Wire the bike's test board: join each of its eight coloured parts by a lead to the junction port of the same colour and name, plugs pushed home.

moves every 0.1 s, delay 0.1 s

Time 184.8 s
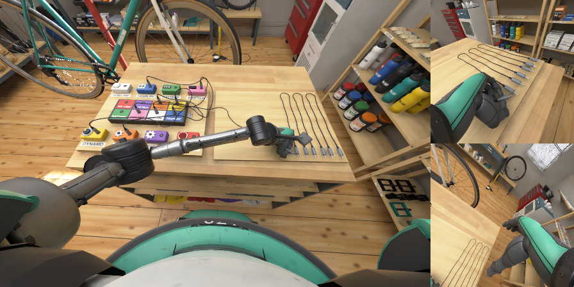C559 R582511361500600500503500600096t515488623i521606624m504606625r487607622l472604602e613509273 L567617313541587472444500417000t518465606i519443607m507457568r490460561l479460555e450581286 E503553

L500500500t500493497i501507497m500499498r499499498
L500498500t501488494i502511494m500499498l500499499
L500492500t501487493i502512493l500499499
L500483500t501490495i502509495m500499498r500499498l500499498
L498477501t500494497i500506497
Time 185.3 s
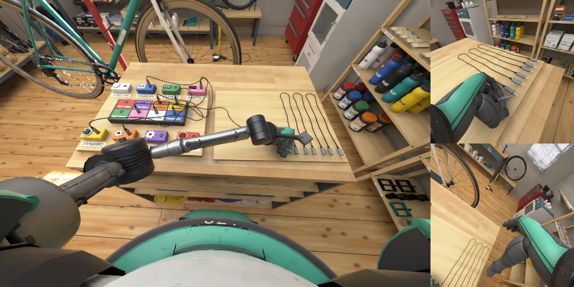C559 R582511361500600500503500600096t515488623i521606624m504606625r487607622l472604602e613509273 L567616313541587472444500417000t518465606i519444608m507456564r490459558l478459553e450581286 E503553

L494472503501501500500t501494497e495489510
L485474510503501502500r500499499
L472479519505502504500t501493497i501507497
L463484525506503504500t502492496i502508496
L458487527506504505500t501493497i501507497
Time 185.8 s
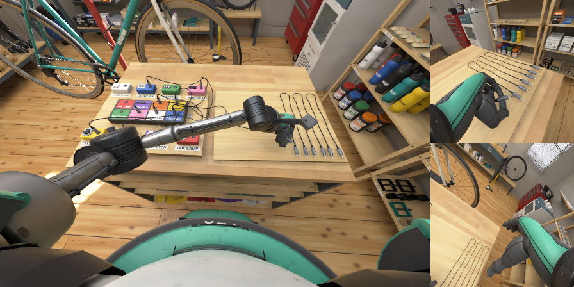C559 R582511361500600500503500600096t515488623i521606624m504606625r487607622l472604602e613509273 L560603318538589475442502418001t517465606i519444608m507455563r490458556l478458551e444575291 E503553

L457488528506504505500t501494497i501506497
L457489528507504505500
L457489529507504505500e469482503
L457488529507504505500e470481502
L457488529507503505500e472483499
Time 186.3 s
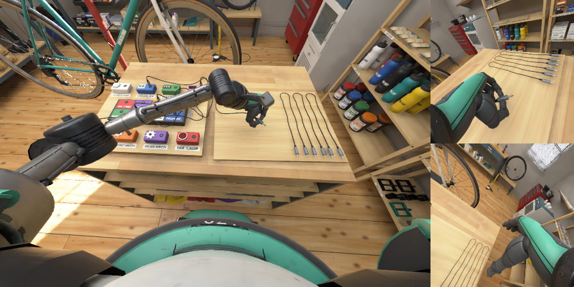C559 R582511361500600500503500600096t515488623i521606624m504606625r487607622l472604602e613509273 L536597333529595485436507423001t518465606i519444608m507455563r490457556l478458551e427567293 E503553

L457489528507503506500
L457488528507504506500
L456489529507504505500
L456488529507503505500
L457489528507503505500
